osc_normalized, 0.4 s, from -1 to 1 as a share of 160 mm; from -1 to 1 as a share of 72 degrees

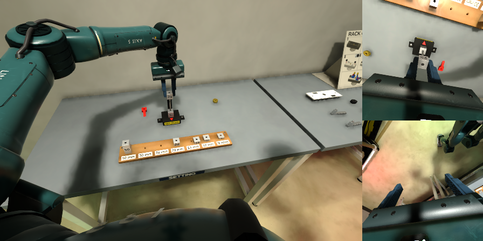R 133 -480 361, 0 0 -100, 0 100 0, 110. L 586 226 147, 0 -1 -100, -48 88 -1, 23. Base. Head 18 44. Camera 107 25 501, 68 22 -70, 30 -95 0

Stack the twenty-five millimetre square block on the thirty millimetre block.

[0.000, 0.000, 0.000, 0.000, 0.000, 0.000, -1.00, 0.000, 0.001, -0.058, 0.000, 0.000, 0.000, 0.99, 0.000, 0.000, 0.000, 0.000, 0.000]
